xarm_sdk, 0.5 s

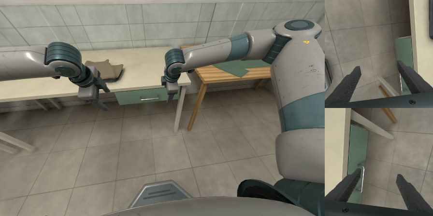R 616 -111 884, 39 0 -92, -92 0 -39, 88. L 560 211 931, 38 0 -93, 93 0 38, 90. Base. Head -8 48. Camera 133 -10 1305, 66 -9 -75, -14 -99 0
right.set_servo_cartesian([615.5, -110.5, 883.7, -156.8, 0.1, -89.9])
right.set_gripper_position(587)
left.set_servo_cartesian([559.7, 211.0, 930.8, 157.8, 0.1, 89.8])
left.set_gripper_position(601)
base.move(0.0, 0.0, 0.0)
head.move(-8.0, 48.0)

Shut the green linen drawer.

right.set_servo_cartesian([591.3, -158.4, 899.7, -157.7, 0.1, -89.9])
left.set_servo_cartesian([559.8, 210.7, 930.9, 157.8, 0.0, 89.9])
